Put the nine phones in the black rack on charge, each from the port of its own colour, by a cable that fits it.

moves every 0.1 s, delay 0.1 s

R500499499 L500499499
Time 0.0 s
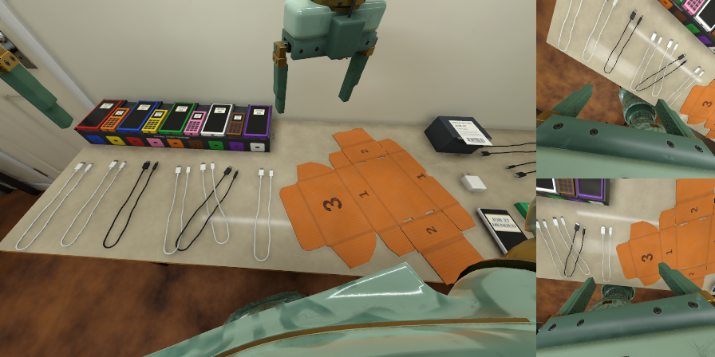C556 R519546322500600500596500528110e589507312 L414541296500600500596500528110e376506239

R500496499e501494498 L500496499e502491496
R501488498e501484493 L500488498501500500500e505476491
R501481498501500500500e501475490 L501480498e508466488
R501480498e500474490 L501480498e509466490
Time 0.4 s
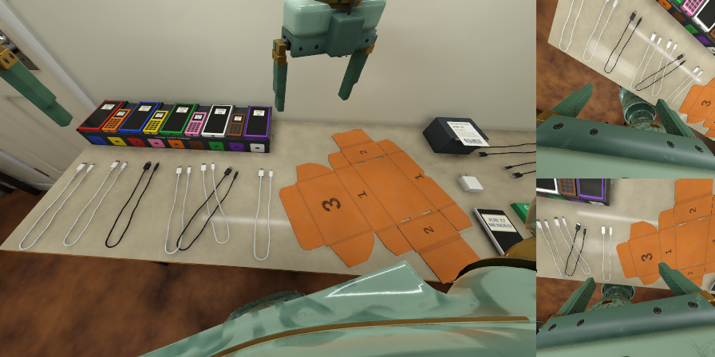C556 R518546323500600500596500528110e589507312 L414541297500600500596500528110e376505239

R500486500500500500500e500480493 L500486500e507474494
R499495502e500490497 L498495502e504486497
Le502495500
hold
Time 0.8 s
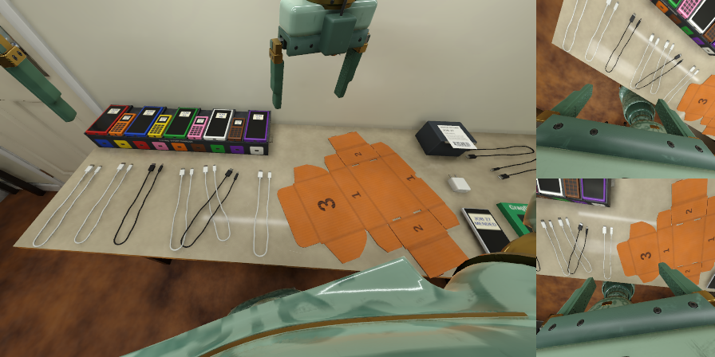C556 R517547326500600500596500528110e588504312 L413542300500600500596500528110e378499238

hold
L501499499
R502500499500501500460 L500500498500500500460
R509503500500503500460 L496505495500500500460
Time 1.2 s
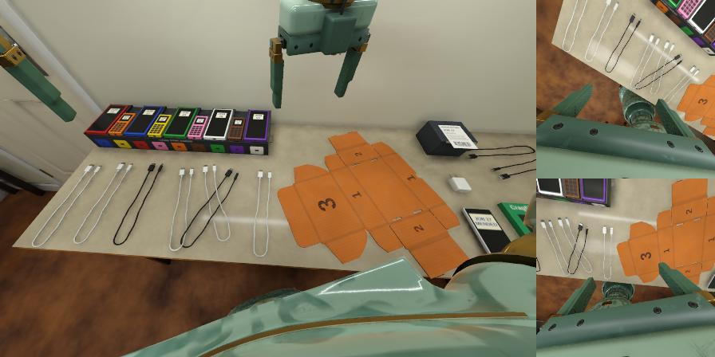C556 R517547325500600500596500528109e588504312 L413542300500600500596500528110e378499238

R518506501500507500460 L491511489500500500460
R532510501500512500460 L484521479500500500460
R544515501500516500469 L479528472500500500460
R551518502500519500500 L476532469500500500485
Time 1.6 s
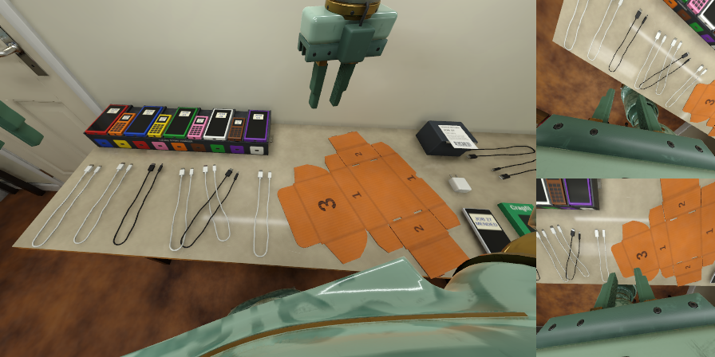C556 R527550326500600500599500515024e595507309 L408548294500600500596500528028e375503233

R554518503500520500500 L477531471
R553518503500520499500 L483524477
R547516502500518499500 L489514485
R536512502500514499500 L495506493
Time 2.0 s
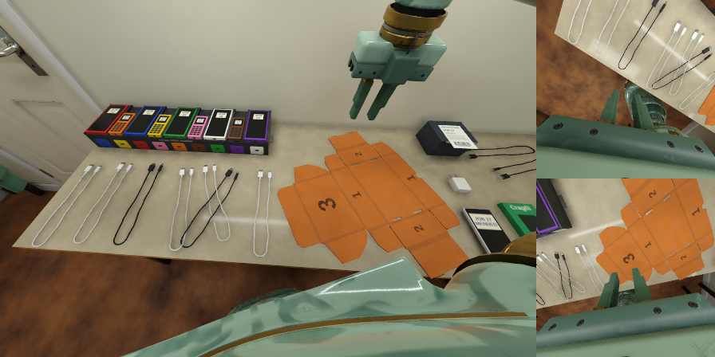C556 R549558328499600500599501487024e613516299 L400560283500600501596500528023e368514221

R524508501500509500500
R511503501500504500500 L500500500
R503501500
hold
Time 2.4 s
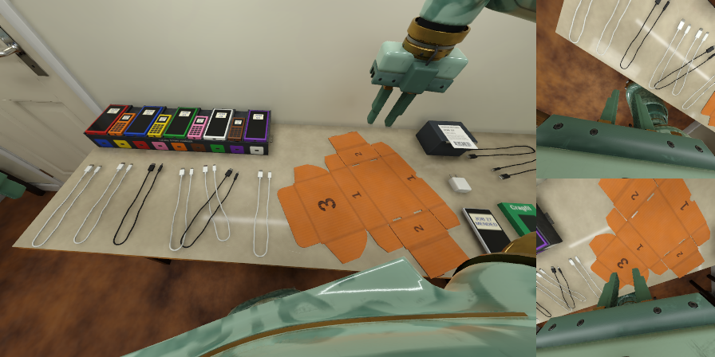C556 R557561328499600500597501476024e620521293 L399561282500600500596500528023e367516219

hold
L494503500
L487508499
L476516499500501500500
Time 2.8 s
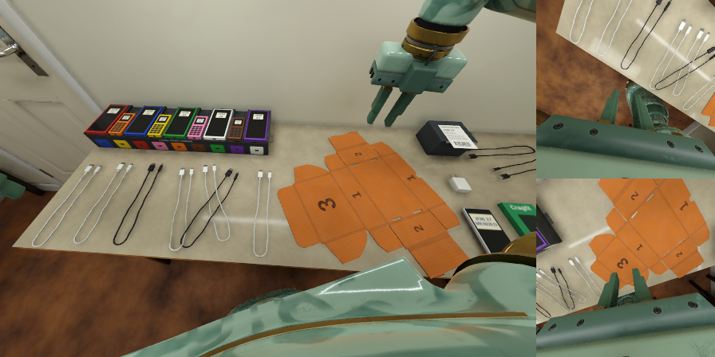C556 R557561328499600500597501477024e619521293 L397562282500600500596500528023e367517219

L467522499500502500500
L460527499500503501500
L456529499500503501500
L454530499500503501500
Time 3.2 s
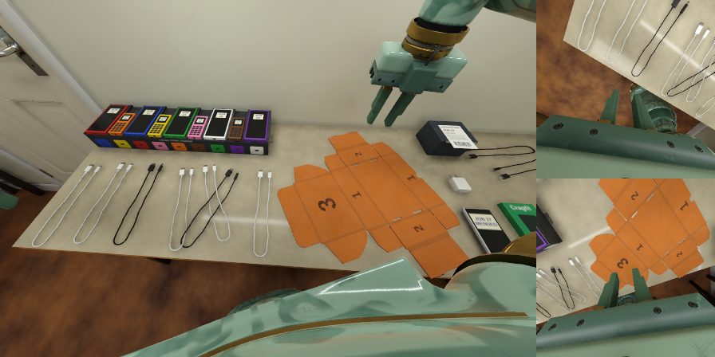C556 R557561328499600500597501477024e620521293 L384572282500600500597500525023e365523214

L455529499501502500500
L457528499501502501500
L461525499501502501500
L471519499500502501500
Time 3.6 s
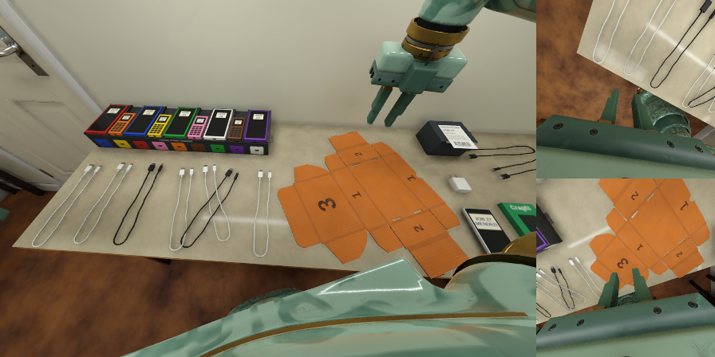C556 R557561328499600500597501477024e620521293 L365584281500600500598500522023e365530210

L482511499
L491505500
hold
hold
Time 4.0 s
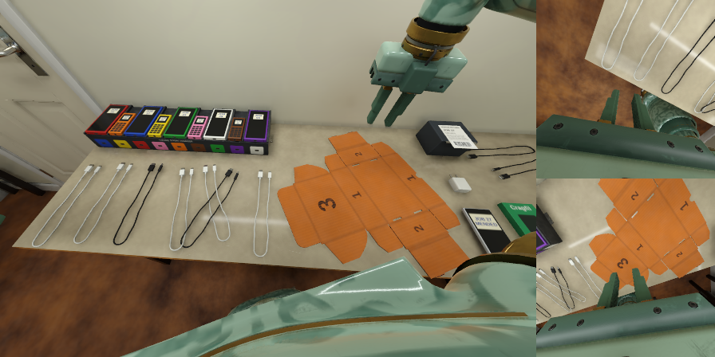C556 R557561328499600500597501477024e620521293 L358588281500600499598500521023e364531210

hold
hold
hold
L501499499
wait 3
B501503497
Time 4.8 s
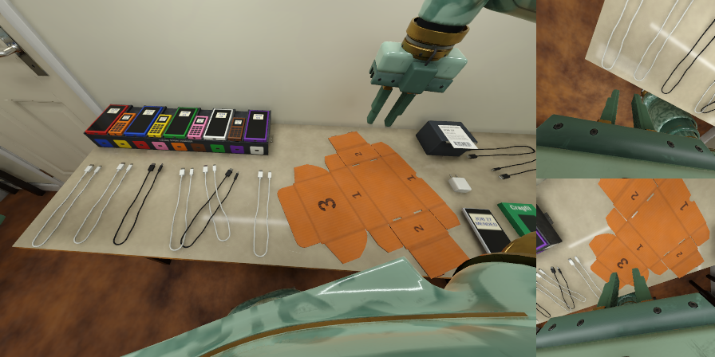C556 R557561328499600500597501477024e620521293 L359588281499600499598501521023e364531210

B505511490
B511522478
B516533467
B521542458
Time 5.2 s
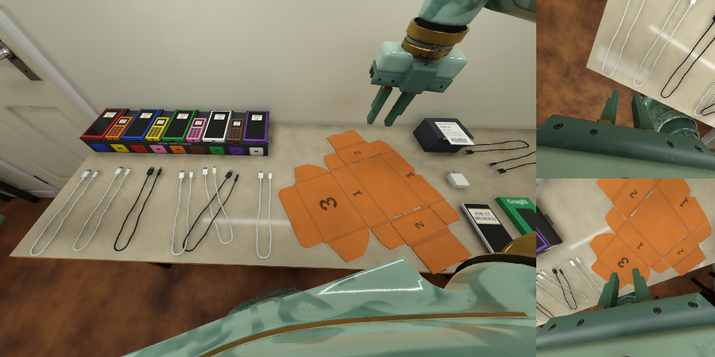C556 R557561328499600500597501477024e620521294 L359588281499600500598501521023e366531208

B525548452
B527552447
B527553447
B526551449
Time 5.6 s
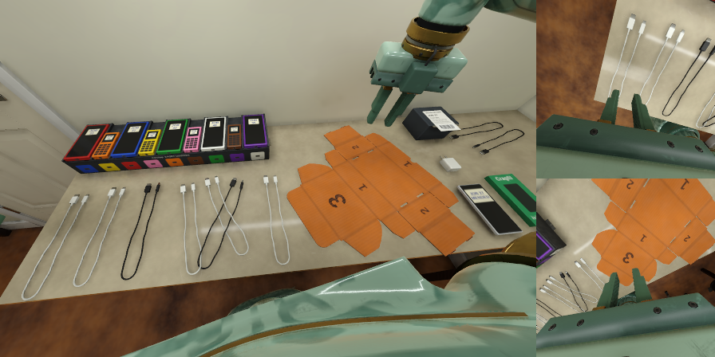C556 R557561328499600500597501477024e621521295 L359588281500600499598501521023e368531206

B524546453
B520539460
B515530470
B509519481
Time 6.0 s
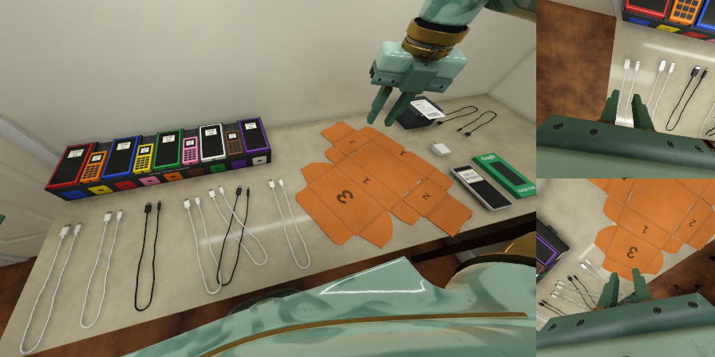C556 R557561328500600500597500477024e621520294 L359588281500600499598500521023e367531208

B504508492
hold
hold
hold
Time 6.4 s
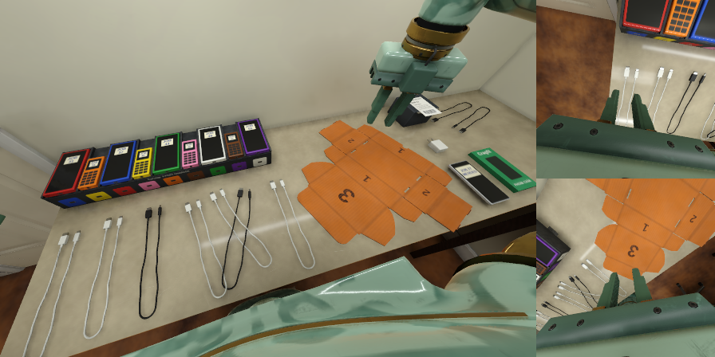C556 R557561328499600500597501477024e619520293 L359588281499600499598501521023e364531210

hold
L500504500
L500510501
L500519501500500499500
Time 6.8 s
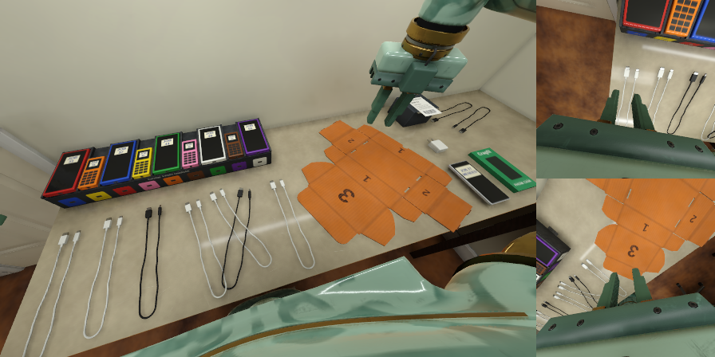C556 R557561328499600500597501477024e620521293 L359589281499600499598501521023e364531210

L499526502
L498532502501501500500
L498534503
L499533502
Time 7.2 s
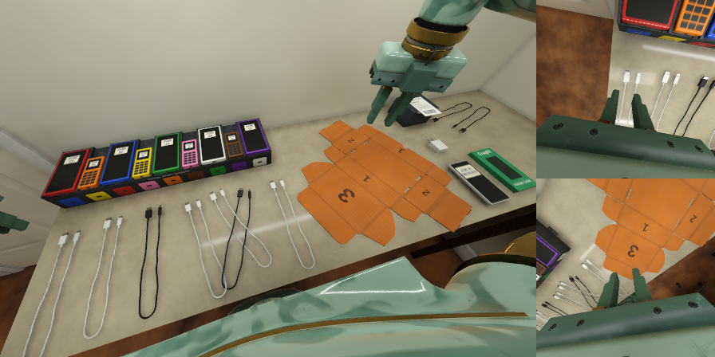C556 R557561328499600500597501477024e620520293 L358601282500600500598500520023e364533211

L499529502
L499522501
L500514501
L500506500
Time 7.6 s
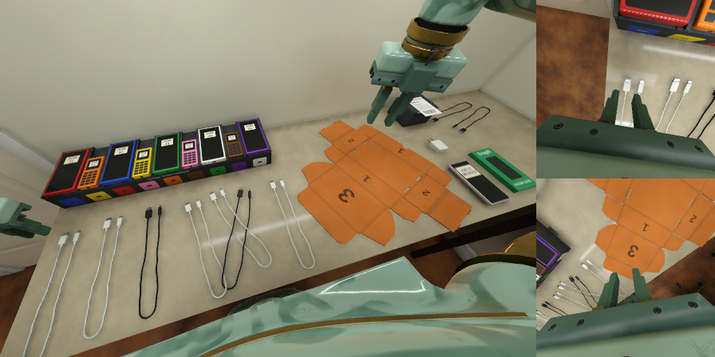C556 R557561328499600500597501477024e620521293 L358612282500600500598500520023e364536214

L500501500
hold
hold
L501506498500499500500
L502512497500497500500
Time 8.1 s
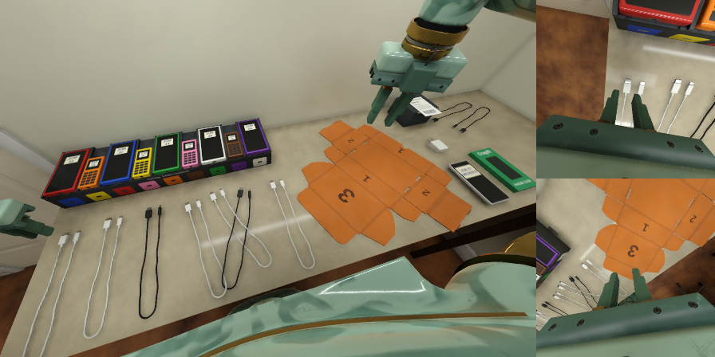C556 R557561328499600500597501477024e620521293 L358613283500600500598500520023e364536215

L503520495500496500500
L503523495500495500500
L502523496500496500500
L501518498e500501506
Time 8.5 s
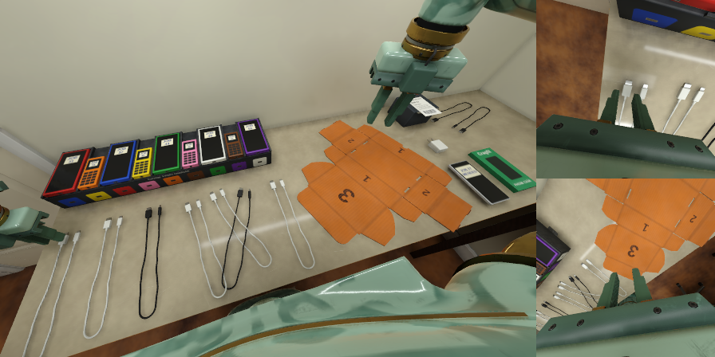C556 R557561328499600500597501477024e620521293 L359622281500600499597500526023e364538215

L501513499
L500508500
L500504500
hold
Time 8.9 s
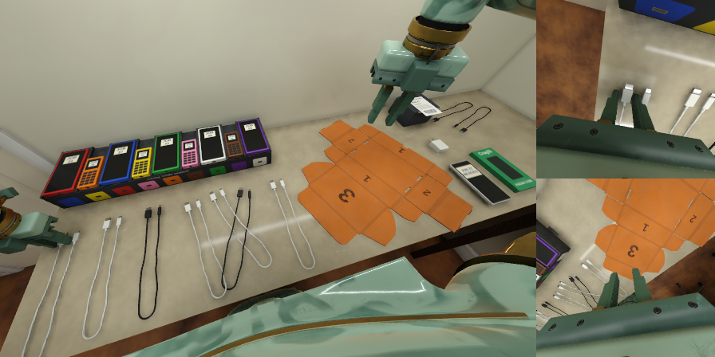C556 R557560328499600500597501477024e619520293 L359626281500600500596500527023e364538217

hold
L500501499
L500500499
L500498499
L500497500
hold
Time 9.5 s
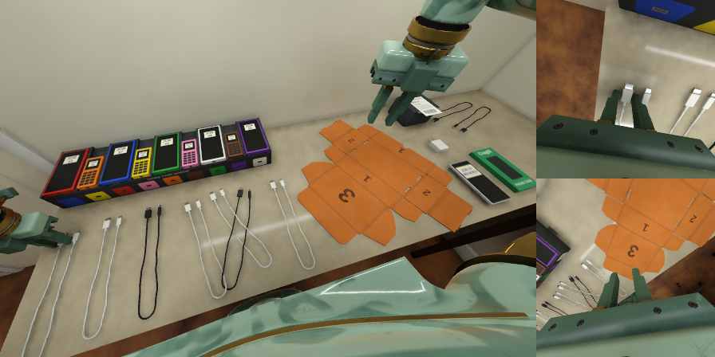C556 R557561328499600500597501477024e620520293 L359626280500600499596500527023e364538217

hold
hold
L500500499501500500491
L500501499
L500505499500500500500
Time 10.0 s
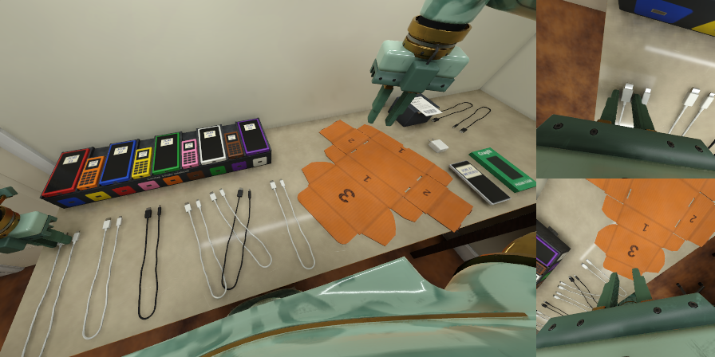C556 R557561328499600500597501477024e620520293 L359626280500600500596500527015e364538217

L500508500499500500497
L500508499
L500508499500500500508
hold
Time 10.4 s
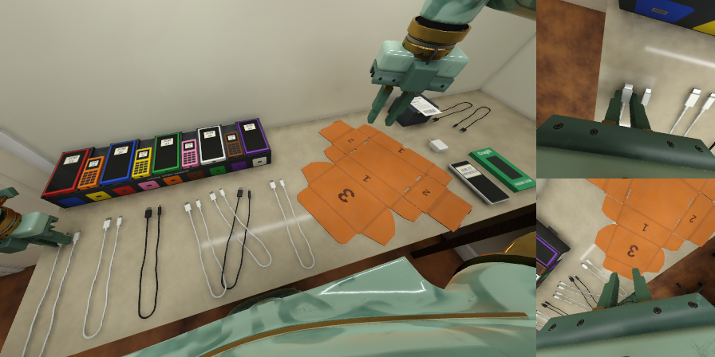C556 R557561328499600500597501477024e619520293 L359626281500600500596500527016e364538218

hold
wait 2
L500507499500500500490
hold
hold
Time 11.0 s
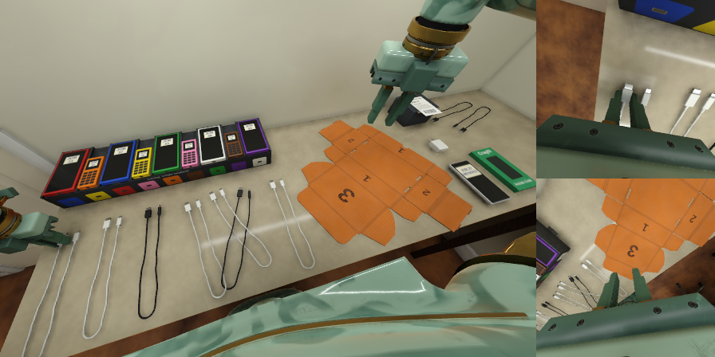C556 R557561328499600500597501477024e619520293 L359626281500600500596500527015e364538217

hold
L500502499
L500495500
L499485503
L500475509
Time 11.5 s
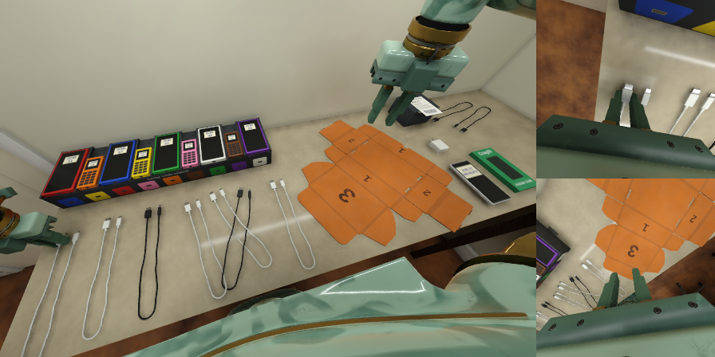C556 R558560328500600500597500477024e620520293 L359625280500600500596500527015e365538216

L499477517
L497488524501499500500
L496499525
L497506520
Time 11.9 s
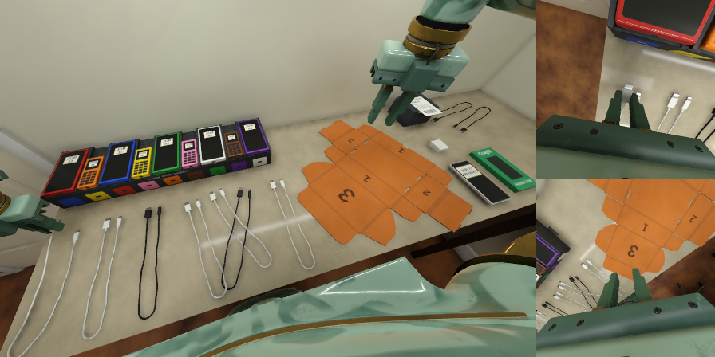C556 R557560328499600500597501477024e620520293 L358618288500600501596500528015e365536220

L497507514501500501500
L497504509
L498501507
L499500506
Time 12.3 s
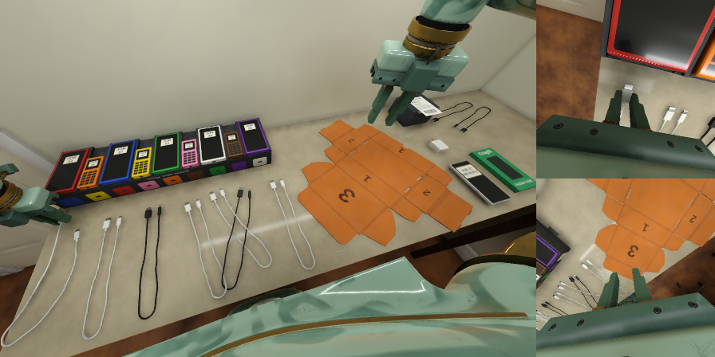C556 R557560328499600500597501477024e620520293 L357620294499600502596500528015e366537227

L499500504
L499499503
hold
hold
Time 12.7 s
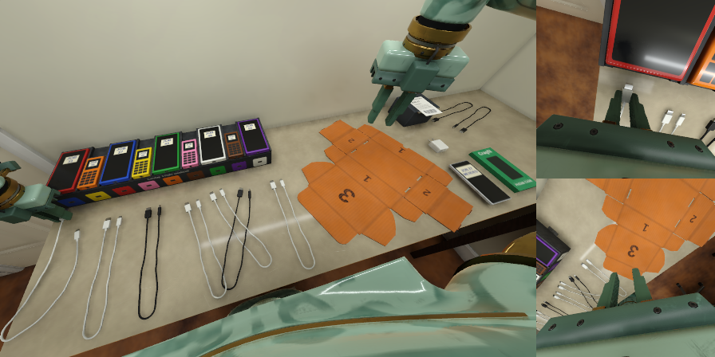C556 R557560328499600500597501477024e620520293 L356620296499600502596500528015e366537229

hold
hold
hold
L500501502
L500502504
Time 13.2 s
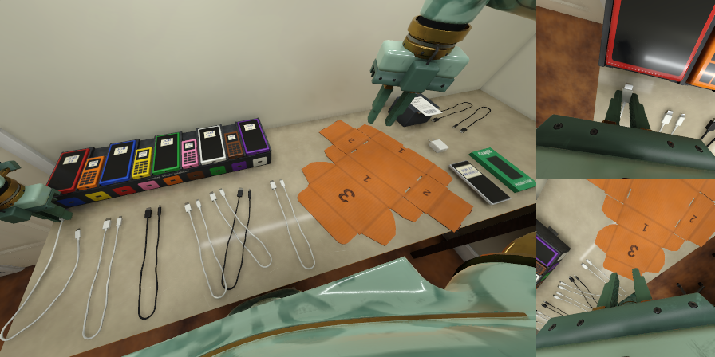C556 R557560328499600500597501477024e620520293 L356620296499600502596500528015e366537229

L500502506
L500502506
hold
L500500501
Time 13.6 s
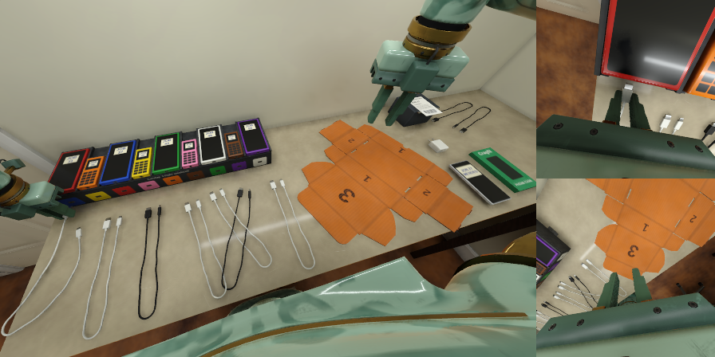C556 R557561328499600500597501477024e620520293 L356621298499600502596500528015e367538232

hold
hold
L499499501
L499499503
L499499504
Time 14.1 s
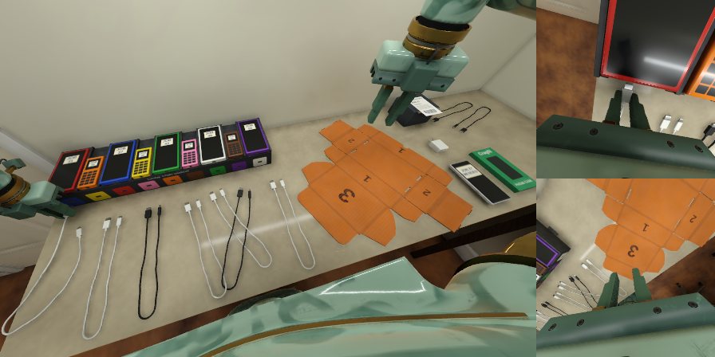C556 R557561328499600500597501477024e620520293 L356621299499600502596500528015e367538232

L499499506
L498499507
L498499508
L498499507
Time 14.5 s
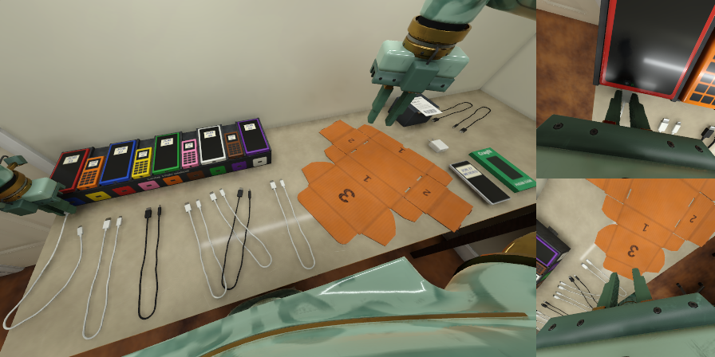C556 R557561328499600500597501477024e620520293 L355621301499600502596500528015e368538235

L498499506501500500500
hold
hold
hold
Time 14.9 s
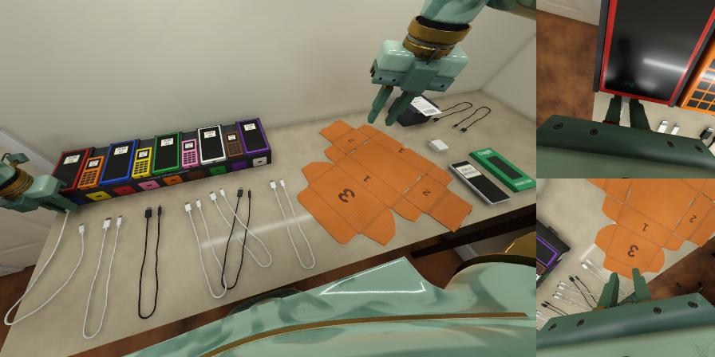C556 R557560328499600500597501477024e619520293 L355621303500600501596500527015e368539237

hold
L498499505
L498499507
L497499508
L497499508e502498507
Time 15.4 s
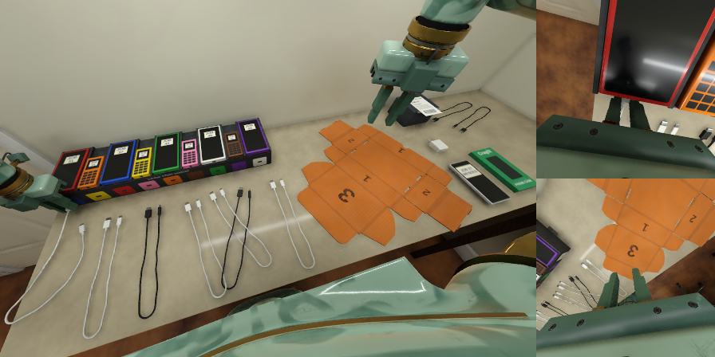C556 R557560328499600500597501477024e619520293 L355621303500600501596500527015e368539238

L497499508
hold
hold
hold
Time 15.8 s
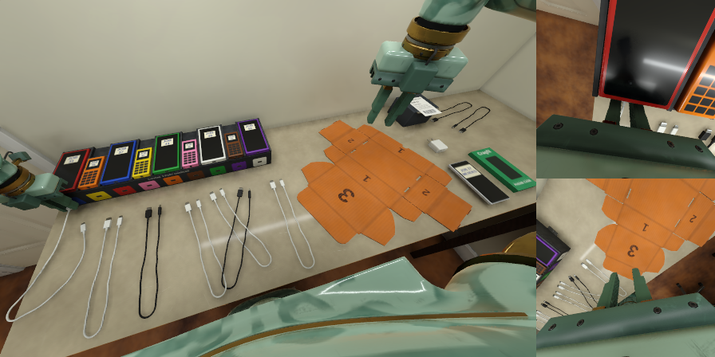C556 R557561328499600500597501477024e619521293 L354622304500600501596500527015e369539240

hold
hold
L499499503
L499499501
L500499499
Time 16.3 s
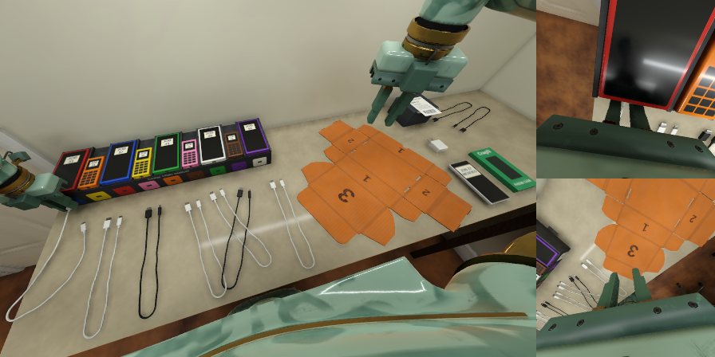C556 R557561328499600500597501477024e620520293 L354622304500600501596500527015e369539239

L500499498
L501499498
hold
hold
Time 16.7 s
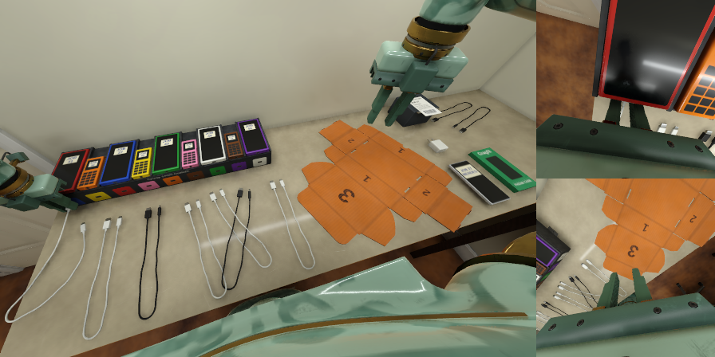C556 R557561328499600500597501477024e620520293 L354622304499600502596500528015e369538238

L501499498500500500510
hold
hold
hold
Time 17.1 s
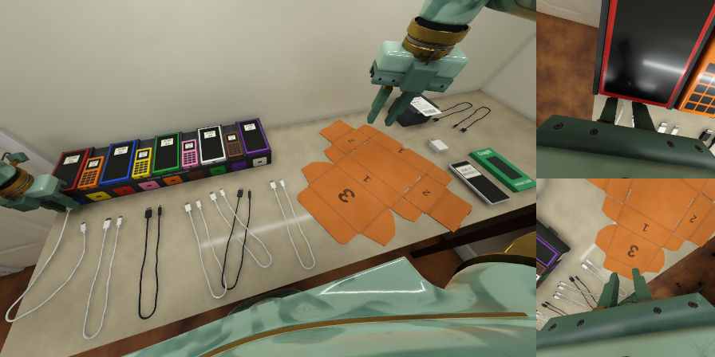C556 R557561328499600500597501477024e620520293 L355621304499600502596500528025e368538238

hold
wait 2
L500495499500500500495
L500489498
L501479496
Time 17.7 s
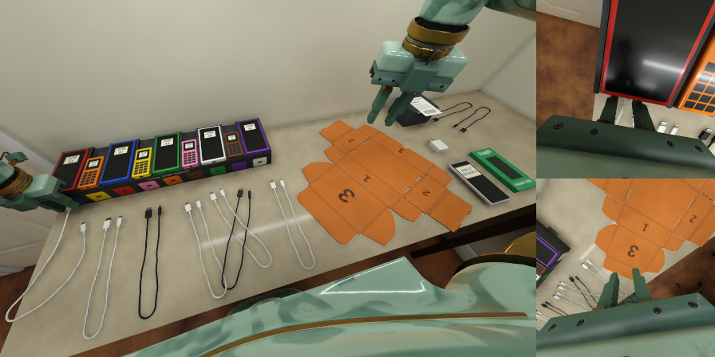C556 R557561328499600500597501477024e620520293 L355620303499600502596500528025e368538237

L502469494499500500500
L504460491
L508456489498500499500
L519462490
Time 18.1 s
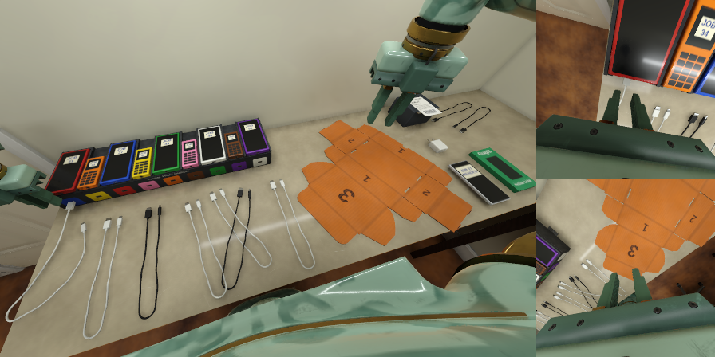C556 R557561328499600500597501477024e620520293 L356607301499600502596500528020e367534232

L532474491
L547491492e500490496
L557505494e501494502
L556515495499500499500
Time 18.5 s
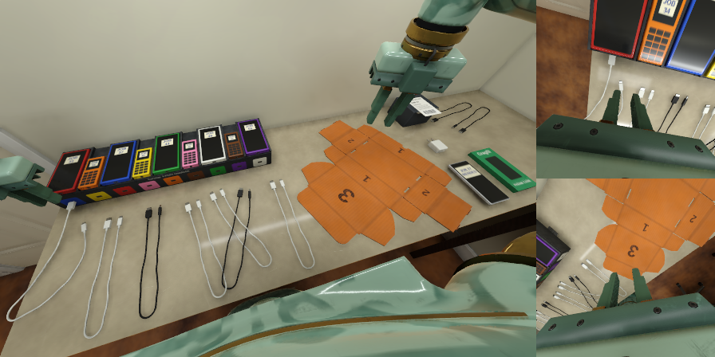C556 R557561328499600500597501477024e620521293 L371599298499600501596500527020e366530227

L547522495499501499500
L534526496499502499500
L522528496500502499500
L513523497500502499500
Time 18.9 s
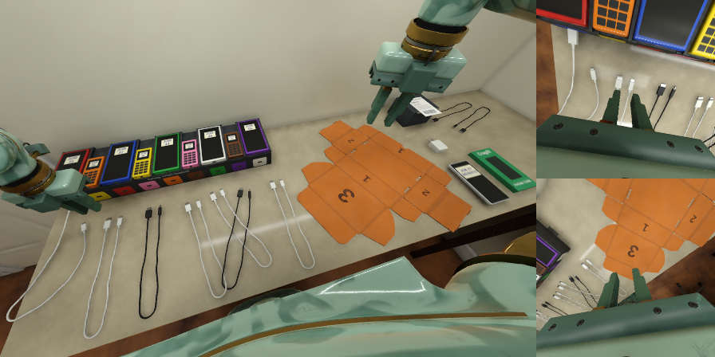C556 R557561328499600500597501477024e620521293 L388608296500600500597500526020e367530231

L508516498
L504507499
hold
hold
